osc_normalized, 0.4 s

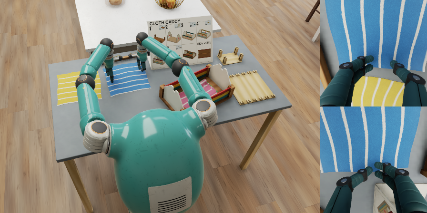R 669 -102 897, 4 0 -100, 100 4 4, 4, tips 0 -11 145, 12 10 147, -12 10 147. L 660 99 896, 4 0 -100, -100 -3 -4, 39, tips 0 48 148, 12 -8 146, -12 -8 146. Base. Camera -586 215 2090, 60 -22 -77, -29 -96 5

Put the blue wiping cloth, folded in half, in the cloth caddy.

[0.000, 0.000, 0.000, 0.000, 0.000, 0.000, 0.90, 0.000, -0.037, -0.001, 0.000, 0.000, 0.000, 0.000, 0.000, 0.000, 0.000, 0.000, 0.000, 0.000, 0.000, 0.000, 0.21, 0.000, 0.025, -0.007, 0.000, 0.000, 0.000, 0.000, 0.000, 0.000, 0.000, 0.000, 0.000]
